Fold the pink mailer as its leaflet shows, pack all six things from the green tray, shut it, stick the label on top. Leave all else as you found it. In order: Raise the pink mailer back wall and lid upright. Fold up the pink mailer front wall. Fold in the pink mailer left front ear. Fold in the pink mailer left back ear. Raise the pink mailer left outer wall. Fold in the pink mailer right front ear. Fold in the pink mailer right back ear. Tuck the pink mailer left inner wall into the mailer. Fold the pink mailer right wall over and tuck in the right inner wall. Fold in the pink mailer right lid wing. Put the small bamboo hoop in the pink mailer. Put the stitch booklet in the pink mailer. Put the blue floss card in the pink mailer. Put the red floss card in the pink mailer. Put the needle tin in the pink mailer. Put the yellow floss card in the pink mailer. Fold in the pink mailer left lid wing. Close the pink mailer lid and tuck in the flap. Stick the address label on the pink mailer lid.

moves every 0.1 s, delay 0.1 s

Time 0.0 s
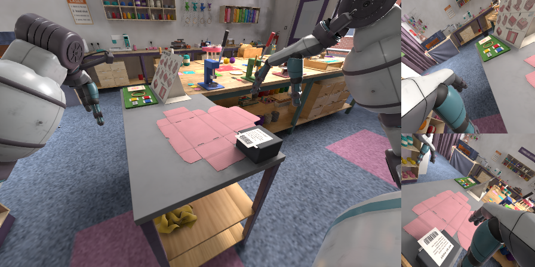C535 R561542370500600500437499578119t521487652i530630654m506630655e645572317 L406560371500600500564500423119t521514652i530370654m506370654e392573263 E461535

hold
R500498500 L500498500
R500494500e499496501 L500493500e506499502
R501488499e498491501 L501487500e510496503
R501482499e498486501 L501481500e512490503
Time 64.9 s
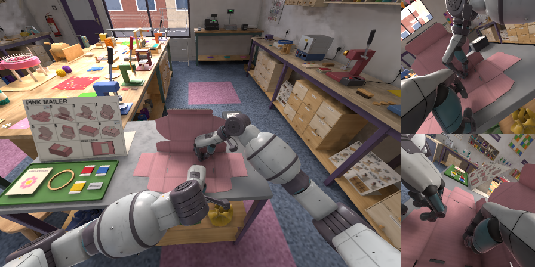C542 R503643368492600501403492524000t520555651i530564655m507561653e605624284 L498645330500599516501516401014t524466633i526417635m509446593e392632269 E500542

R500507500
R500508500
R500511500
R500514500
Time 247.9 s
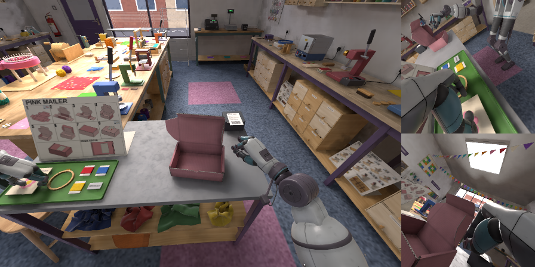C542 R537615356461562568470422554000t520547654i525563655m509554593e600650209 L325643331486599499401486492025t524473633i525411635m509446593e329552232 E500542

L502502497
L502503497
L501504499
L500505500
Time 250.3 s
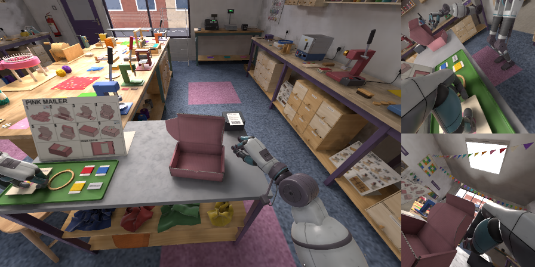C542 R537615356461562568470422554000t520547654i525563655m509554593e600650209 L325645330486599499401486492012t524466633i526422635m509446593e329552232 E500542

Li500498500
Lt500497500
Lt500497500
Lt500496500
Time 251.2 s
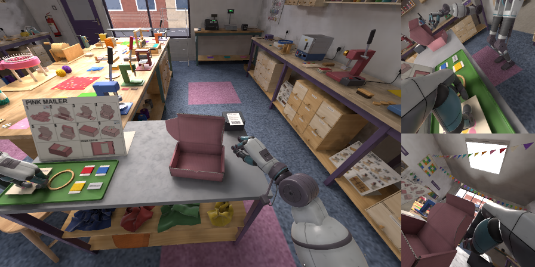C542 R537615356461562568470422554000t520547654i525563655m509554593e600650209 L325645330486599499401486492003t524457633i526421635m509446593e329552232 E500542

Lt501498500
L500500500
L500498500t500498501
L500496500t500498501
L499494500t500497500
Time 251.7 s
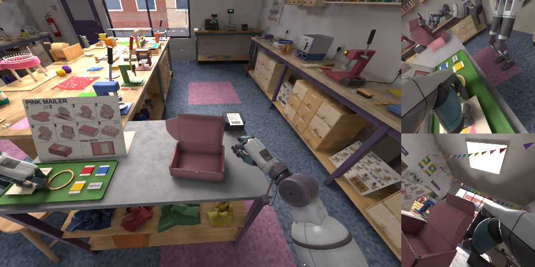C542 R537615356461562568470422554000t520547654i525563655m509554593e600650209 L325645330486599499401486492001t524455633i526421635m509446593e329552232 E500542

L500494500t500497500
L500494500t500497500
L500493500t500497500
L500492500t500497500
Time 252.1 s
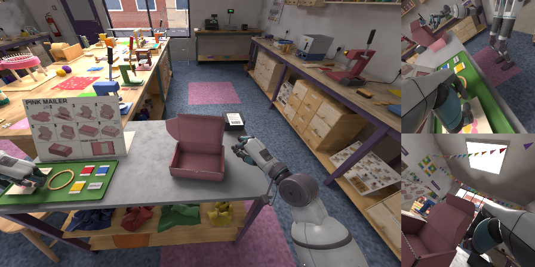C542 R537615356461562568470422554000t520547654i525563655m509554593e600650209 L325642330486599499401486492000t524452633i526421635m509446593e329551231 E500542

L500491500t500501500
L500491500t500499498i500504498m500500499
L500489501t499500500i500502500m499500500
L500486501t500498500i501504500m500500501
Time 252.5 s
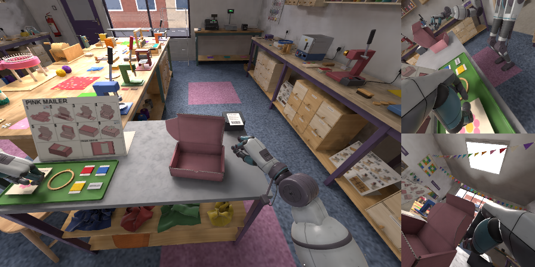C542 R537615356461562568470422554000t520547654i525563655m509554593e600650209 L325639330486599499401486492000t524450632i526423634m509446593e329550231 E500542

L500482500i500504501m500500501
L500480499i500504500
L500478500i500505500
L500475501i501505500
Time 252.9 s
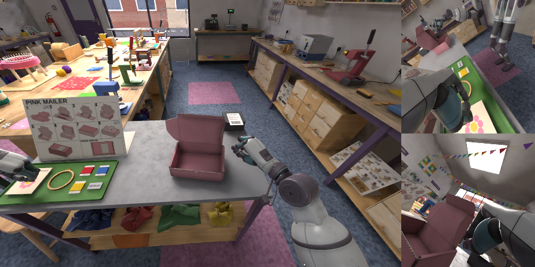C542 R537615356461562568470422554000t520547654i525563655m509554593e600650209 L325631330485599499401485492000t524449633i527427635m508446593e328548229 E500542

L500471501i501505500
L503469501i501505500
L509469503t500498499i500502499m500500499
L524473510501501499500t501494497i501505497m500500496
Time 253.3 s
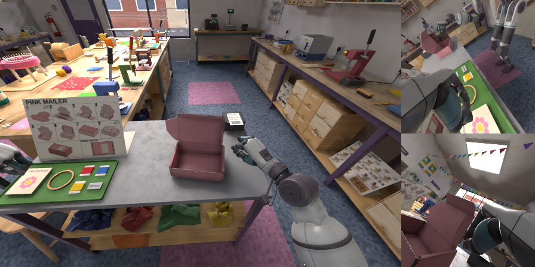C542 R537615356461562568470422554000t520547654i525563655m509554593e600650209 L326619331486599499401485492000t524449633i528432636m508446593e328545228 E500542

L538480516502503498500t501490495i501508495
L547486521503504497500m500500496
L549489522503504497500m500500496
L550490521503503497500m500500496
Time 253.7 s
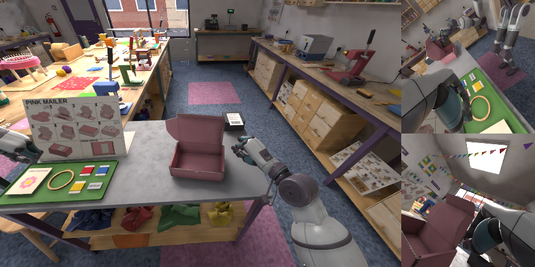C542 R537615356461562568470422554000t520547654i525563655m509554593e600650209 L342611338488599503401488496000t524448633i527433635m508446589e328546230 E500542

L549491520503503497500m500500496
L549490520503503497500m500500496e504511519
L550490521503504497500m500500496e505512522
L550490522503504497500m500500496
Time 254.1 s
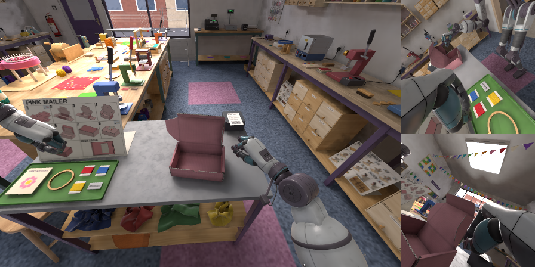C542 R537615356461562568470422554000t520547654i525563655m509554593e600650209 L363607347492599507400491500000t524448633i527433635m509446583e330551237 E500542

L550492522503503497500m500499497
L550490521503503497500m500499498
L550490521504503497500m500499498
L550490520504504496500
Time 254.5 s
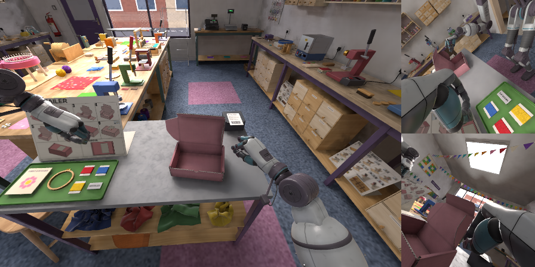C542 R537615356461562568470422554000t520547654i525563655m509554593e600650209 L384603355495599511400495505000t524448633i527433635m509445579e333557247 E500542

L549491520503504497500e512512529
L550491519503503497500
L552492516503503497500
L553495509
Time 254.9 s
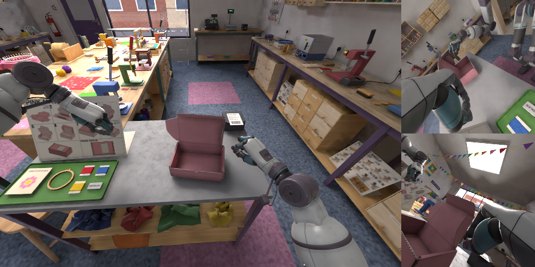C542 R537615356461562568470422554000t520547654i525563655m509554593e600650209 L405599364500599516400499509000t524448633i527433635m509444578e338563260 E500542

L554497503
L555498498e512508520
L556499496e513507520
L555500495e514508521
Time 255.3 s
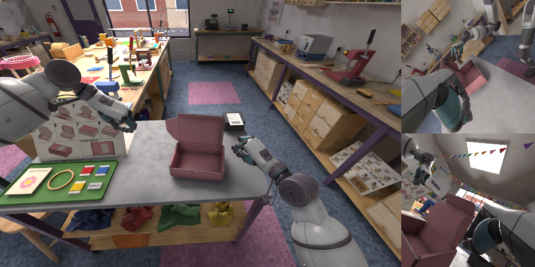C542 R537615356461562568470422554000t520547654i525563655m509554593e600650209 L427598365501599517401499510000t524448633i527433635m509444578e344568270 E500542

L555500495e516510523
L555500495e518510524
L556499495e521510526
L555500495e522509526
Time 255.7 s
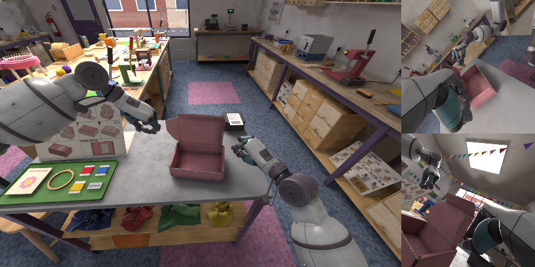C542 R537615356461562568470422554000t520547654i525563655m509554593e600651209 L450598363501599517401499510000t524448633i527433635m509444578e351572280 E500542

L550501495
L531499497
hold
L499500500
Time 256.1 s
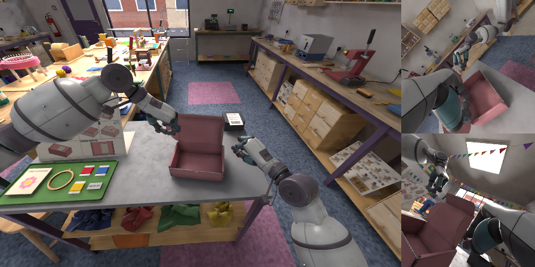C542 R537615356461562568470422554000t520547654i525563655m509554593e599650208 L467598362501599517401499510000t524448633i527433635m509444578e359575290 E500542

hold
hold
hold
L501501501
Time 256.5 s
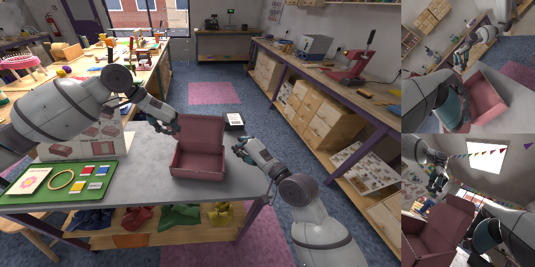C542 R537615356461562568470422554000t520547654i525563655m509554593e600650209 L467598362501599517401500510000t524448633i527433635m509444578e360575290 E500542

hold
hold
hold
hold
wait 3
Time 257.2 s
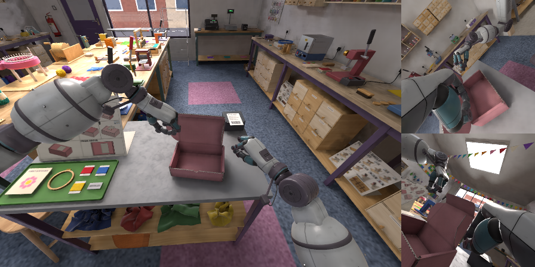C542 R537615356461562568470422554000t520547654i525563655m509554593e600650209 L467598362501599517401500510000t524448633i527433635m509444578e360575290 E500542

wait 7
L479504495500496500500
L457509490499492499500t501495497i501505497m500500502
L443511486498490499500t501506499i500496499m500501507
L443510486497490499500t500516501i498487500m500503510e466486453
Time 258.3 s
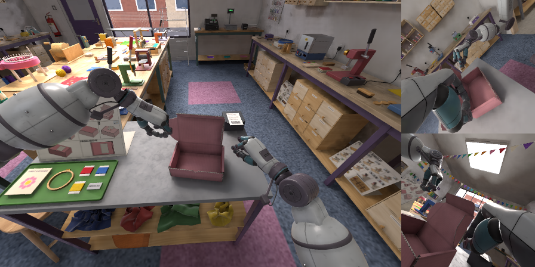C542 R537615356461562568470422554000t520547654i525563655m509554593e600650208 L456600359501599516400500503000t524448633i528433635m509444580e353574283 E500542

L445511487497490499500t500518503i498485501m500501510
L447511488498490500500t500513502m500499508
L447512487498490500500t500505500m500499505
L446511487497490499500
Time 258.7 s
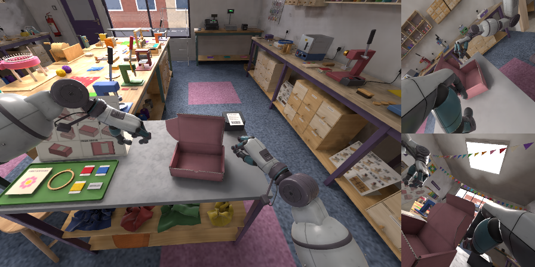C542 R537615356461562568470422554000t520547654i525563655m509554593e600650209 L433605354500599513401501489014t524466634i526418636m509446592e341568263 E500542

L445511487497490499500
L446511487497490500500
L446511487498490500500
L446511488498490500500
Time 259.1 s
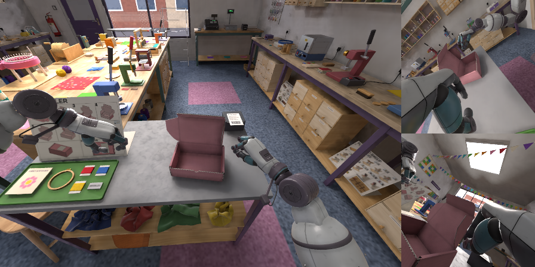C542 R538615356461562568470422554000t520547654i525563655m509554593e600650209 L411609348499600509403502475014t524466634i526417636m509446593e333559245 E500542

L446512487498490500500
L446512487498490499500
L446511487497490499500
L445511488497490500500
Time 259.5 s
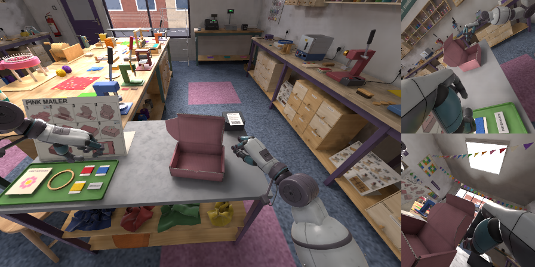C542 R537615356461562568470422554000t520547654i525563655m509554593e600650209 L388614343499600506408502461014t524466634i526417636m509446593e328547229 E500542

L446512488498490500500
L446511487498490500500
L446511487498490500500e500482482
L446512487498490500500
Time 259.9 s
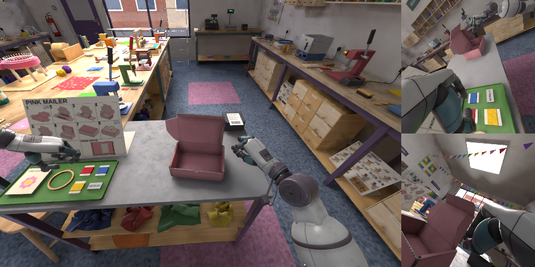C542 R537615356461562568470422554000t520547654i525563655m509554593e600650209 L366619337500600503415501448014t524466634i526417636m509446593e328536220 E500542

L448515489498491500500
L451519491498492500500
L459527496498495500500
L468531500
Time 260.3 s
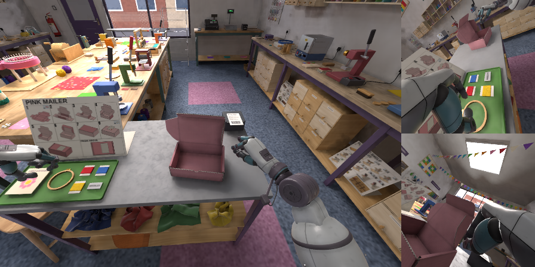C542 R537615356461562568470422554000t520547654i525563655m509554593e600650209 L345625333500600500422500438014t524466634i526417636m509446593e328531216 E500542

L482523502
L494509501
hold
hold
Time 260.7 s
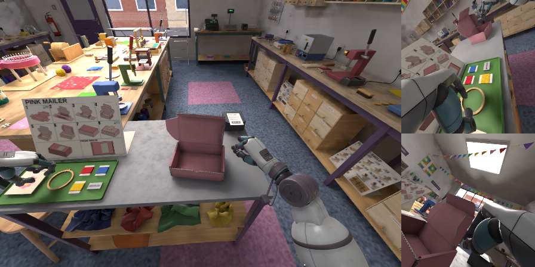C542 R538615356461562568470422554000t520547654i525563655m509554593e600650208 L338633333501600500422500437014t524466634i526417636m509446593e328535218 E500542

hold
hold
hold
hold
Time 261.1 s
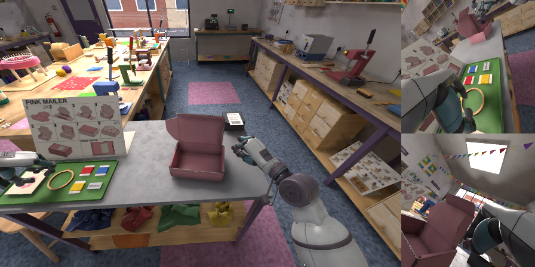C542 R537615356461562568470422554000t520547654i525563655m509554593e600650209 L339633333500600500422500437014t524466634i526417636m509446593e328535218 E500542

hold
hold
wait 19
L500509499500495500500
L501519498500490500500
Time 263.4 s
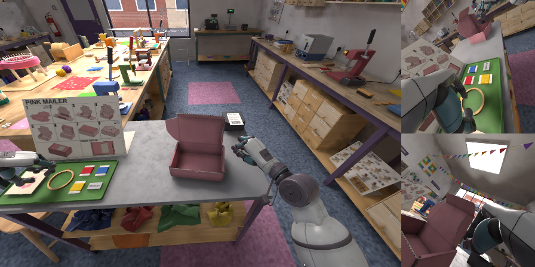C542 R537615356461562568470422554000t520547654i525563655m509554593e600650209 L339633333500600500422500437014t524466634i526417636m509446593e328535218 E500542

L502525497500488500500
L502523497501489500500
L502514498501493500500
hold
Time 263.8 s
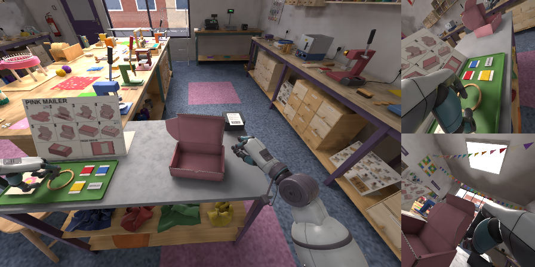C542 R537615356461562568470422554000t520547654i525563655m509554593e600650209 L339641332500600500432500427014t524466634i526417636m509446593e328535218 E500542

hold
hold
L500500500
L501501499
L502501497
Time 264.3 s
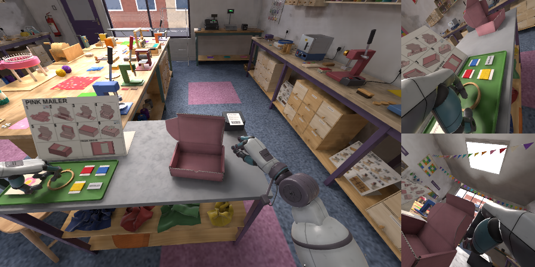C542 R537615356461562568470422554000t520547654i525563655m509554593e600650209 L339642332500600500434500425014t524466634i526417636m509446593e328534217 E500542

L503502497
L502503498
L501505500
L499505500
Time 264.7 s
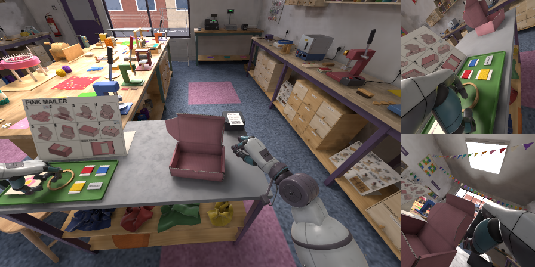C542 R537615356461562568470422554000t520547654i525563655m509554593e600650209 L340643331500600500434500425014t524466634i526417636m509446593e328534217 E500542

L499505500
L500505500
L501505500
L500505500
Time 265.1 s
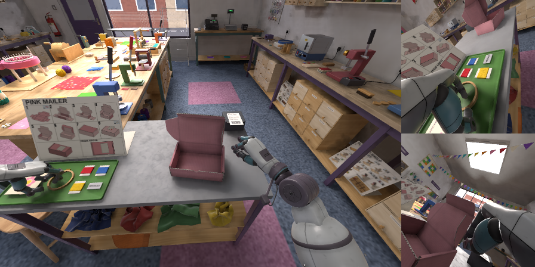C542 R537615356461562568470422554000t520547654i525563655m509554593e600650209 L340645331500600500434500425014t524466634i526417636m509446593e328535218 E500542

L500505500
L500505500
L500505500
L500505500
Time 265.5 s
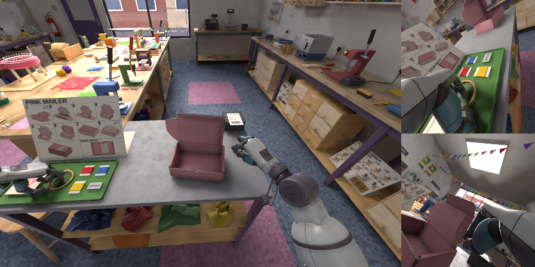C542 R537615356461562568470422554000t520547654i525563655m509554593e600650209 L340647331500600500434500425014t524466634i526417636m509446593e328536218 E500542

L500500500
hold
hold
hold
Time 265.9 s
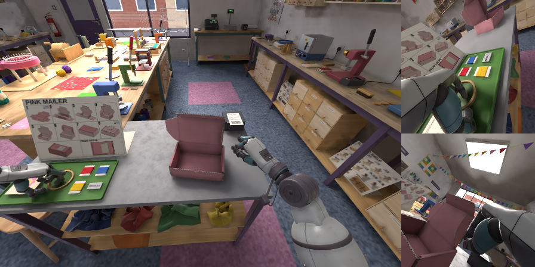C542 R537615356461562568470422554000t520547654i525563655m509554593e600650209 L340648331500600500434500425014t524466634i526417635m509446593e328536218 E500542

hold
hold
hold
L499501499
hold
hold
L500502500
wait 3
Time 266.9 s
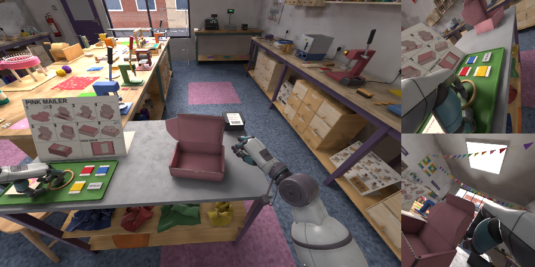C542 R537615356461562568470422554000t520547654i525563655m509554593e600650209 L340648331500600500434500425014t524466634i526417635m509446593e328536218 E500542

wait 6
Lt500497500i500502501
Lt500495500i500505501
hold
Li501505500
Li501505500
Lt500499500i501505500
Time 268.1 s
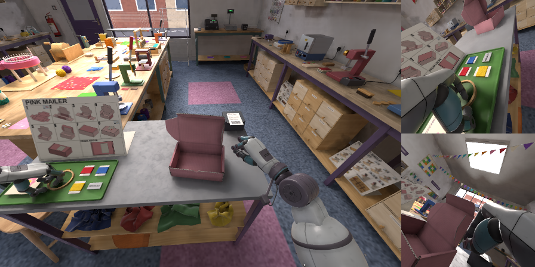C542 R537615356461562568470422554000t520547654i525563655m509554593e600650209 L340648331500600500434500425007t524461634i526422635m509446593e327536218 E500542

Lt500498500i500504501
Lt500496500i500504501
Lt500496500i500504501
Lt500496499i501505500
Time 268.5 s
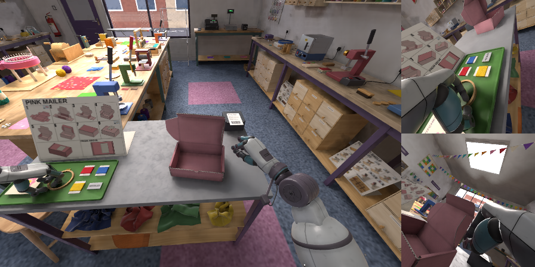C542 R537615356461562568470422554000t520547654i525563655m509554593e600650209 L340648331500600500434500425002t524459634i527428635m509446593e327536218 E500542

Lt500496499i501505500
Lt500496500
Lt500500499i499500500
L500502500t500499499i500501499m500500497
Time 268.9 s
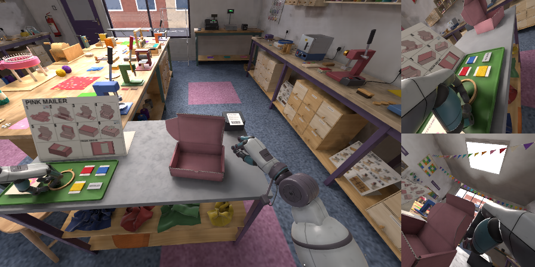C542 R537615356461562568470422554000t520547654i525563655m509554593e600650209 L340648331500600500434500425000t524455633i528433635m509446593e328536218 E500542

Li500502499m500501496
Lt500497499m500501496
Lm500500496
Lm500500496
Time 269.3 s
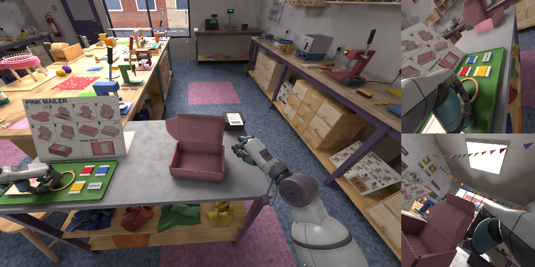C542 R537615356461562568470422554000t520547654i525563655m509554593e600650209 L340648331500600500434500425000t524455633i528434634m509446590e328536218 E500542

Lt501498499i501502499m500500496
Lm500500496
L500500500i500502500m500500496
L500495500m500499497
